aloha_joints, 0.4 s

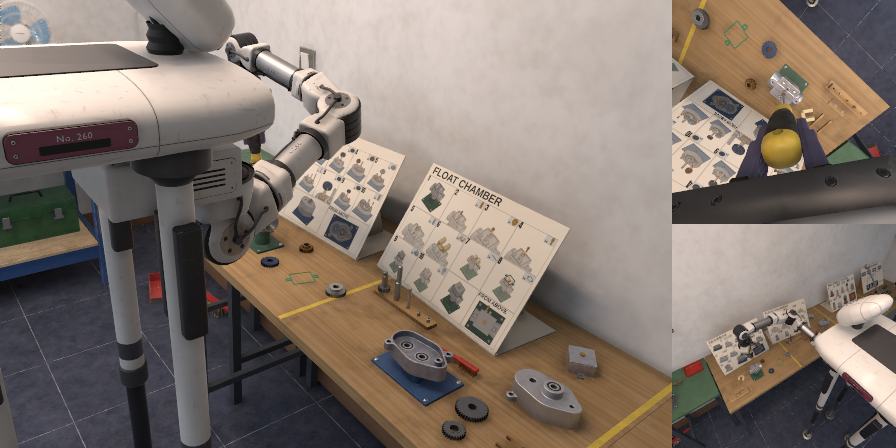R joints -10 111 -79 87 -74 108 -133, 553 421 295, 9 -9 -99, -78 61 -13, 31. Torso joints 667. Base. Camera -163 -848 753, 56 71 -43, 80 -60 6
[-0.170, 1.931, -1.373, 1.511, -1.292, 1.882, -2.319, 0.29, 0.667, 0.000, 0.000, 0.000]

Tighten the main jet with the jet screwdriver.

[-0.165, 1.928, -1.379, 1.476, -1.264, 1.882, -2.216, 0.20, 0.667, 0.000, 0.000, 0.000]
